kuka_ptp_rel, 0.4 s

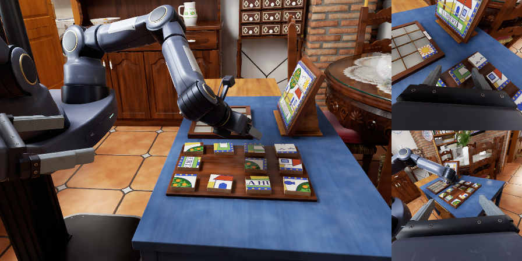R joints 76 21 5 105 52 90 41, 323 -417 242, 64 74 -23, 73 -67 -14, 110. L joints -21 87 31 58 76 -92 126, 604 -30 78, 52 61 -60, 76 -65 0, 74. Torso joints 463. Base. Camera 577 -807 435, -13 90 -41, 99 12 -5

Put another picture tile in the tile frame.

L: PTP_REL {A1 -3.01, A2 0.49, A3 0.05, A4 1.11, A5 -4.82, A6 8.61, A7 -6.56}
